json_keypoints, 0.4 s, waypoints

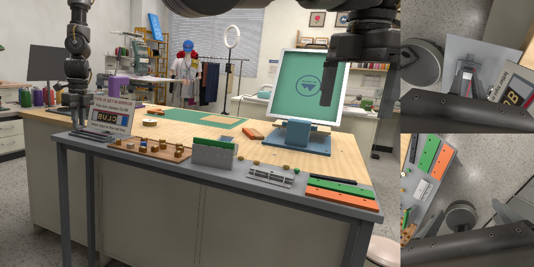R 585 -240 247, 0 0 -100, 0 -100 0, 110. L 124 536 42, 0 0 -100, 73 68 0, 20. Base. Camera 152 -590 295, 38 89 -24, 93 -37 8
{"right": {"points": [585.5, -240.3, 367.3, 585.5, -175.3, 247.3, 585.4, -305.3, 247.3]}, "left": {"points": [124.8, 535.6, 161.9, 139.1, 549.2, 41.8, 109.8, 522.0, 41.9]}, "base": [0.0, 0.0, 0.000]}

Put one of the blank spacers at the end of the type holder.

{"left": {"points": [121.0, 539.5, 152.3, 128.0, 546.3, 32.3, 113.4, 532.7, 32.3]}}
